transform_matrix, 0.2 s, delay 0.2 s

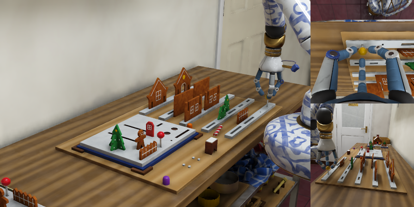R 202 -393 857, 1 1 -100, 81 59 1, 32, tips 0 -23 147, 22 13 146, -21 12 147. Camera 314 1274 1397, 18 -92 -34, -98 -20 1
matrix: -0.589 0.808 0.009 0.202 0.808 0.589 0.008 -0.393 0.001 0.011 -1.000 0.857; gripper: 0.032; thumb: 0.000 -0.023 0.147; index: 0.022 0.013 0.146; middle: -0.021 0.012 0.147

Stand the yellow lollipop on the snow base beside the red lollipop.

matrix: -0.591 0.807 0.009 0.203 0.807 0.591 0.006 -0.393 0.000 0.011 -1.000 0.848; gripper: 0.005; thumb: 0.000 -0.013 0.145; index: 0.014 0.008 0.145; middle: -0.012 0.007 0.145
